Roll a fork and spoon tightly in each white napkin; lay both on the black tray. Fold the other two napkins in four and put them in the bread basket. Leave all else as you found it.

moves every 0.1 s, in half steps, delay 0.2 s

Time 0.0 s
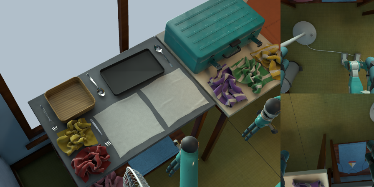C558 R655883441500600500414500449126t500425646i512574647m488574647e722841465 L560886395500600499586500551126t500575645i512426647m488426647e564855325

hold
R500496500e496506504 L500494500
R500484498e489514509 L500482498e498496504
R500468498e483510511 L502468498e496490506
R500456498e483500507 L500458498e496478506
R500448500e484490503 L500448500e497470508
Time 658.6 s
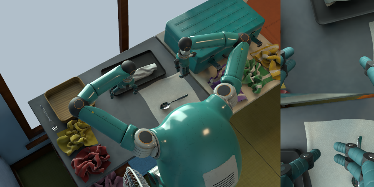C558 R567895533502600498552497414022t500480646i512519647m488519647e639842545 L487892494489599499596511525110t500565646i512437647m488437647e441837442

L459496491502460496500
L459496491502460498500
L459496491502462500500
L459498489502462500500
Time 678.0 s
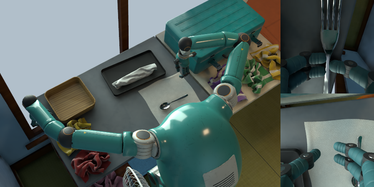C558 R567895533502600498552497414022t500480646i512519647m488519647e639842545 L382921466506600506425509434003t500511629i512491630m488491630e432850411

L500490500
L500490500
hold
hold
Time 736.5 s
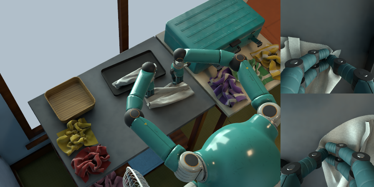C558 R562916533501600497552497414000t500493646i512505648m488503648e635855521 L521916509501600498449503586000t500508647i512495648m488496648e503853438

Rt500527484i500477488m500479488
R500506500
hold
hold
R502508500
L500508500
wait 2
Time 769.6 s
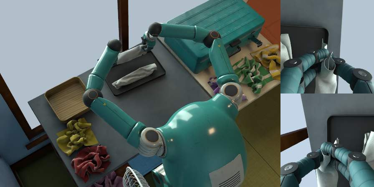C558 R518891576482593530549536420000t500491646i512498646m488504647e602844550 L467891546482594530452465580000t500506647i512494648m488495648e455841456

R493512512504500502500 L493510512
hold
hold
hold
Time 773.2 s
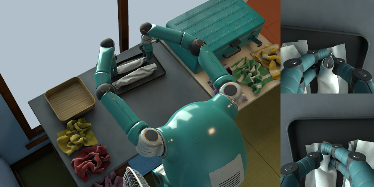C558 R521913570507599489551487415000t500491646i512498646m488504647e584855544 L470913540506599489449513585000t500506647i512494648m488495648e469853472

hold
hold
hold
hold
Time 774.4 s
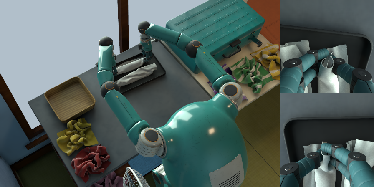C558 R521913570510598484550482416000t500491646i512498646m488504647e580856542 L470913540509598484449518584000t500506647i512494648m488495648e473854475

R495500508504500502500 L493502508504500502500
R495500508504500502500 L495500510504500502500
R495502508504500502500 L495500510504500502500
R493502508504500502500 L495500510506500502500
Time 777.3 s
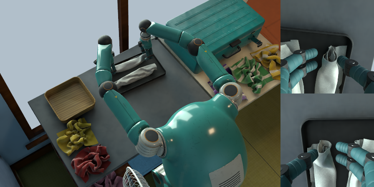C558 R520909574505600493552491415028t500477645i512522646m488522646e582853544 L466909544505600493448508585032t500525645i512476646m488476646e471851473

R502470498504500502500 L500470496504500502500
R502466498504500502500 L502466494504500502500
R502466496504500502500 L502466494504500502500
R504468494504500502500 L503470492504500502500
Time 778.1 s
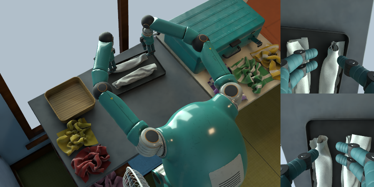C558 R521897573502600498552497414028t500477645i512522646m488522646e588847546 L467897541501600498448502585032t500525645i512476646m488476646e465845468

R518480471 L516482471
R518484471e527488508 L516484471
R512492481 L510492481
hold
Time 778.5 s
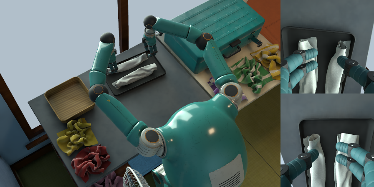C558 R524893567502600498552497414028t500477645i512522646m488522646e592845547 L470893536501600498448502586032t500525645i512476646m488476646e461843464

hold
hold
R500502500
L500502500
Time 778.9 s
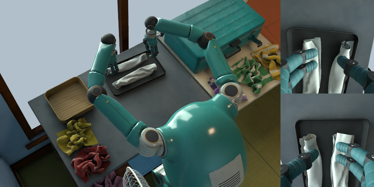C558 R525892566502600498552497414028t500477645i512522646m488522646e595844548 L470892534501600498448503585032t500525645i512476646m488476646e460842462

R500502500e502496500 Le502492498
R500502500e502490498 Le502486498
Re502486496 L500500500e502484498
R500504500e500486496 Le504486498
Re500484494 Le506484498
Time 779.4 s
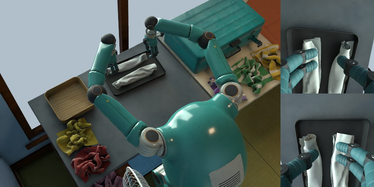C558 R525892566502600498552497414028t500477645i512522646m488522646e595843548 L470892534501600498448503585032t500525645i512476646m488476646e460841462

Re501480492 L500504500e508480499
Re501478490 Le510478499
R500506500e499478488 Le512478499
Re497476486 L500504500e516478499
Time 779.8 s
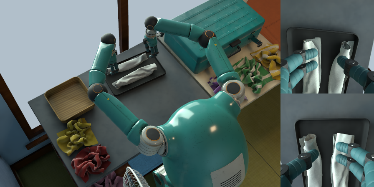C558 R525892566502600498552497414028t500477645i512522646m488522646e595839546 L471892534501600498448503585032t500525645i512476646m488476646e461837461

Re495474482 Le520476500
Re494472477 L500502500e526474500
Re490472473 Le532472500
R500502500e488472469 L500502500e538476501
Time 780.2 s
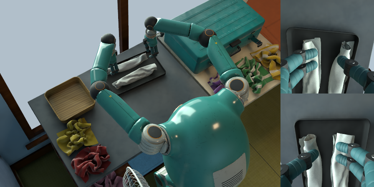C558 R525893566502600498552497415028t500477645i512522646m488522646e594834543 L470893534501600497448503585032t500525645i512476646m488476646e464832461

Re487476467 Le540480503
R500500500e485480467 L500500500e542482503
R500500498e484484469 L500500500e540486503
R498496500e488486473 L500496500e536490503
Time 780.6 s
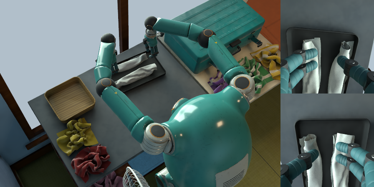C558 R525893566502600497552497415028t500477645i512522646m488522646e591828536 L470892534502600498448503585032t500525645i512476646m488476646e472826461

R500496500e490490477 Le528494502
Re495494486 L500496500
hold
L500498500
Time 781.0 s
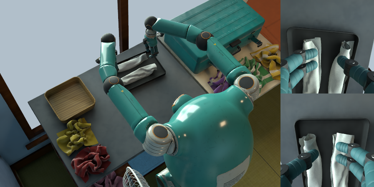C558 R525893566502600497552496415028t500477645i512522646m488522646e588825530 L471892534502600497448503585032t500525645i512476646m488476646e480824462

hold
R498494502
hold
L496496498t500506500i500494500m500494500
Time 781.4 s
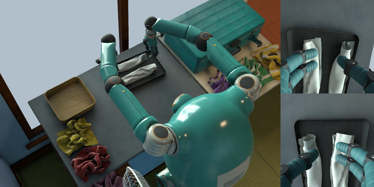C558 R525893566503600497552496415028t500477645i512522646m488522646e587825529 L471893534502600497448503585032t500525645i512476646m488476646e481824462

L485496483t500514500i500486500m500486500
L473494464t500522500i500478500m500478500
L462494443t500526500i500473500m500473500
L457492430t500526500i500471500m500471500
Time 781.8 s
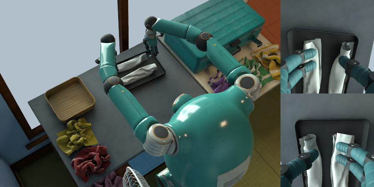C558 R525893566502600497552496415028t500477645i512522646m488522646e587825529 L469892533501600498448503585042t500530645i512471646m488471646e478824460

L456492426t500527500i500473500m500473500
R500498500 L458494425t500518500
L462496425
L464498425t500503500
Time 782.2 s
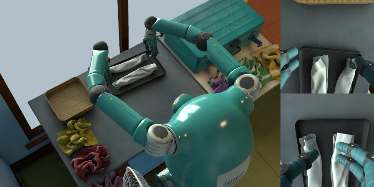C558 R525892566502600497552497415028t500477645i512522646m488522646e587825529 L461891519501600498448502585105t500561646i512439647m488439647e463821446

L466498425
L468498423
L470498421500500500500
L472500420
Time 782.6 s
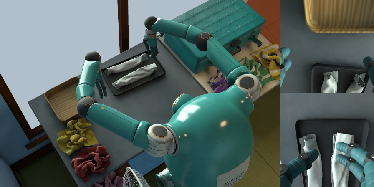C558 R525892566502600497552497415028t500477645i512522646m488522646e587825529 L453890503501600498448502585125t500571646i512430647m488430647e453819430

L474502418
L476502416500500500500
L479504414
L481506414
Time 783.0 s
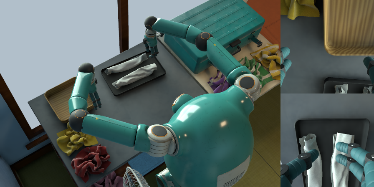C558 R525892566502600497552497415028t500477645i512522646m488522646e587825529 L447890485501600498448502585125t500572646i512430647m488430647e447816413

L486508419502500500500
L488510421
L492518423
L495526429
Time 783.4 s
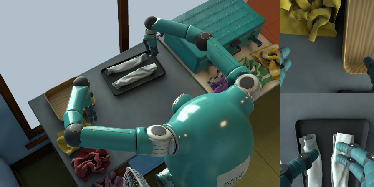C558 R525892566502600497552497415028t500477645i512522646m488522646e587825529 L443892467500600500448501585125t500572646i512430647m488430647e446813395

L498530448
L499528464
L499518482500500502500
hold
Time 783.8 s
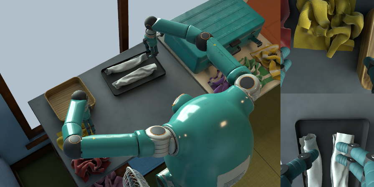C558 R525892566502600497552497415028t500477645i512522646m488522646e587825529 L442897453501600500448500585125t500572646i512430647m488430647e447811383

L500500500
hold
L500502500
L502514502
L502526504
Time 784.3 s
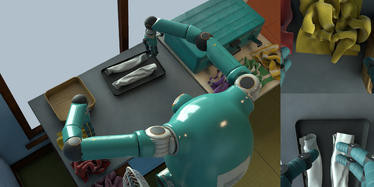C558 R525892566502600497552497415028t500477645i512522646m488522646e587825529 L442899450500600500448500585125t500572646i512430647m488430647e447811382

L502532504498500498500
L502530504e497510516
L502528504
L502524504
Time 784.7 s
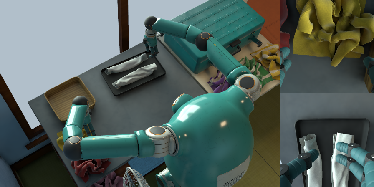C558 R525892566502600497552497415028t500477645i512522646m488522646e587825529 L442905451501600499448501585125t500572646i512430647m488430647e447813383

L502524502
L502522502
L500520500
L500518500
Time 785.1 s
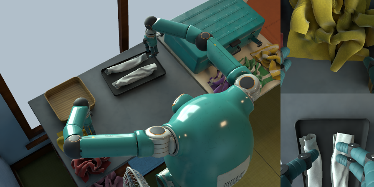C558 R525892566502600497552497415028t500477645i512522646m488522646e587825530 L443910452501600499448501585125t500572646i512430647m488430647e446816386

L500518500
L500516502
L500514502
L502512500
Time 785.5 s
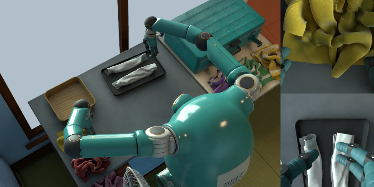C558 R525892566502600497552497415028t500477645i512522646m488522646e587825530 L443914452501600499448501585125t500572646i512430647m488430647e446818387

L500508498
hold
hold
hold
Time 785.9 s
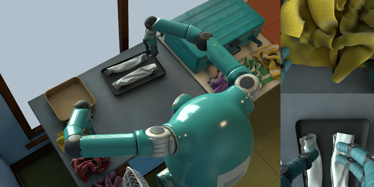C558 R525892566502600497552497415028t500477645i512522646m488522646e587825530 L443916452501600499448501585125t500572646i512430647m488430647e446819388

L500500502
L500502502
hold
L500504500
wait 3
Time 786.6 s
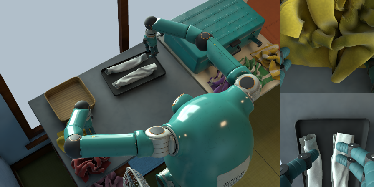C558 R525892566502600497552497415028t500477645i512522646m488522646e587825530 L443916452501600499448501585125t500572646i512430647m488430647e446820388

Lt500500499
L504500500
L518502505
L531502512
L545502518
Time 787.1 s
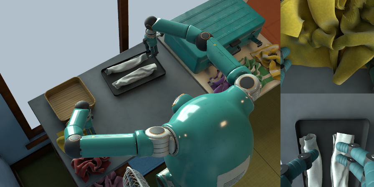C558 R525892566502600497552497415028t500477645i512522646m488522646e587825530 L443917452501600499448501585125t500572645i512430647m488430647e446820388

L551504520t500500501
L554502522
L554502524
L552504526
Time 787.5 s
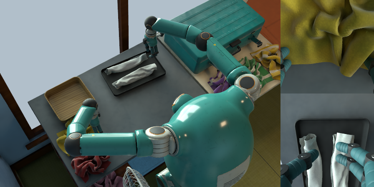C558 R525892566502600497552497415028t500477645i512522646m488522646e587825530 L453917456501600499448501585126t500572645i512429646m488430647e446821391

L552504528500502500500t500498500
L552504528
L552502530
L550502530
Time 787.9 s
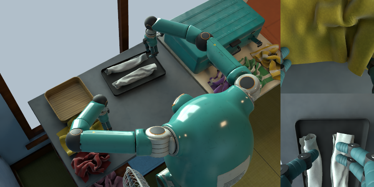C558 R525892566502600497552497415028t500477645i512522646m488522646e587825530 L464917461500600499449501586126t500572645i512429646m488430647e446824397

L550504530t500499501
L550504530i500502501
L552502532
L552504532
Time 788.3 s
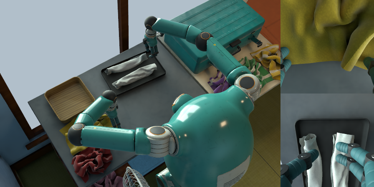C558 R525892566502600497552497415028t500477645i512522646m488522646e587825530 L474917468500600499449501586125t500571645i512429646m488429647e446828404

L552504532
L550504530t500499500
L550504530
L550502530
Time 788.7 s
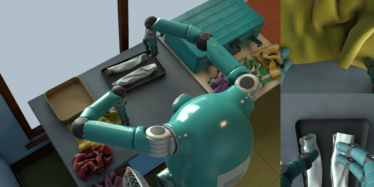C558 R525892566502600497552497415028t500477645i512522646m488522646e587825530 L485917474500600499449501586125t500572646i512429647m488429647e448831414

L550502532
L550504532i500502501
L550504530
L550504530
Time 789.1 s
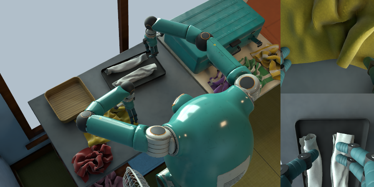C558 R525892566502600497552497415028t500477645i512522646m488522646e587825530 L496917481500600499449501586124t500571646i512429647m488430647e452835423

L550502530
L550502532t500500501
L550504532t500501500i500503500
L550504532
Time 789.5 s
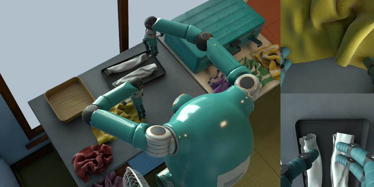C558 R525892566502600497552497415028t500477645i512522646m488522646e587825530 L507916487500600499449501586125t500571646i512429647m488430647e457838433

L550504532t500499500
L550502532
L550502532
L550504532i500500501
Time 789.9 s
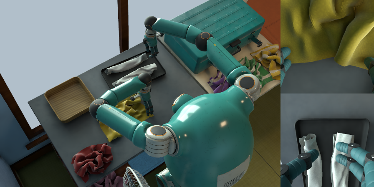C558 R525892566502600497552497415028t500477645i512522646m488522646e587825530 L517917494500600499449501586125t500572645i512431647m488430647e464841442

L550502532
L550502532t500499500
L548504532
L548504532i500501500
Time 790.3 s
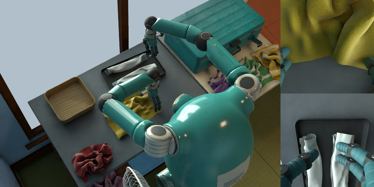C558 R525892566502600497552497415028t500477645i512522646m488522646e587825530 L528916501500600499449501586125t500572646i512430647m488430647e472843451

L550502532
L550502534
L546502532
L536502525
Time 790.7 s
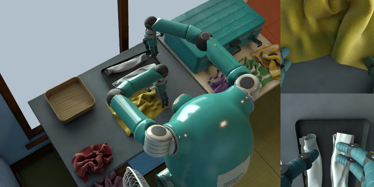C558 R525892566502600497552497415028t500477645i512522646m488522646e587825530 L538917507500600499449501586125t500572645i512430647m488430647e482844458

L525502516
L511502509
hold
hold
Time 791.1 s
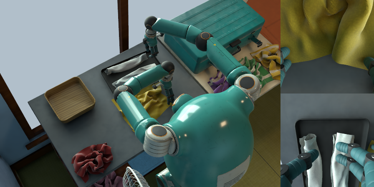C558 R525892566502600497552497415028t500477645i512522646m488522646e587825530 L545917512500600499449501586125t500572645i512430647m488430647e490844463

R516500499t500501500i500499500m500499500 L500490500502498500500t500497500i500503500m500502500
R534500497t500502500 L498476500t500489500i500511500m500510500
R542500495500500502500t500509497i500494498m500493498 L498468500t500488500i500512500m500512500
R541500491t500502500i500499500m500499500 L498468498t500490500i500511500m500511500
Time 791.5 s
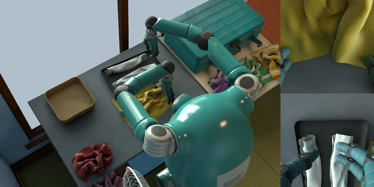C558 R527892566503600498552497415027t500477645i512522646m488522646e589825530 L545915512500600500448501585121t500570645i512431647m488431647e490844463

R539500489t500508497i500493498m500493498 L496470498t500494500i500511500m500511500
R537498489t500497502i500500501m500501501 L494474496t500495500i500512500m500512500
R535500485t500503500i500498500m500497500 L489478489t500495500i500512500m500512500
R531502482t500496502i500502501m500503501 L483478485t500494500i500512500m500512500
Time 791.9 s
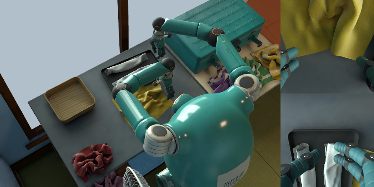C558 R536892564501600498552498415017t500483644i512518645m488517645e602824536 L544908512500600500448500585095t500558646i512446647m488445647e488841463

R528500478i500501501m500502501 L476478474t500493500i500512500m500512500
R524500476 L471480466t500492500i500512500m500512500
R522502470 L461480455498500498500t500491500i500512500m500512500
R521502465e532492504 L456480448t500491500i500512500m500512500
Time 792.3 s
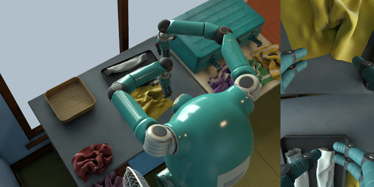C558 R543892559501600498552498415020t500481645i512519646m488518646e611824538 L540904507500600500448500586074t500551646i512460647m488459647e483838461

R523502464e532490502 L452484444t500491500i500512500m500512500
R523502462 L452486444498500500500t500489500i500512500m500512500
R523504458 L452486442t500488500i500505500m500506500
R523506456 L454490442t500488500i500505500m500506500
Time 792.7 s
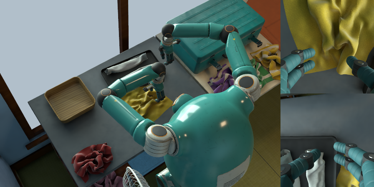C558 R547892552501600498552498415022t500480645i512519647m488519647e617822539 L531900496501600500448501586050t500540646i512474647m488473647e472836453

R523506456 L458492449498500500500t500488500i500503500m500504500
R523506456 L462496451t500496499i500504499m500504499
R523506456 L468502453t500489497i500511497m500510497
R522506456 L469506455t500495500i500501500m500501500
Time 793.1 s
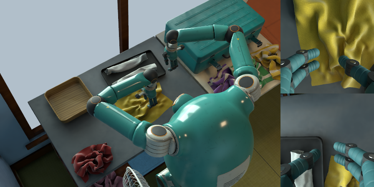C558 R552893542501600498552498415022t500480645i512519647m488519647e623822540 L521897484501600499448502585029t500526646i512480647m488480647e462833442

R522506456 L469510455t500492498i500504499m500505499
R521508458 L470514454t500500501i500496501m500496501
R519508459 L472518452t500500501i500497501m500497501
R517508463e510496501 L472520452
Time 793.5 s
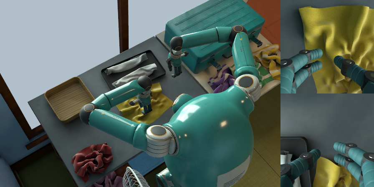C558 R557895533501600498552498415022t500480645i512519647m488519647e628823540 L515899475501600499448502585017t500519644i512484646m488485646e455833431

R513508465 L473520454
R509508465 L475518458
R505508462 L481516466
R503510462 L484516471
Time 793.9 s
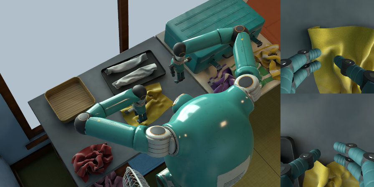C558 R560896525501600498552497415022t500480645i512519647m488519647e630823540 L509903464501600499448502585021t500520646i512482647m488482647e451833420

R501512462 L488512479
R497512460 L491508485
R493514459
R489514459
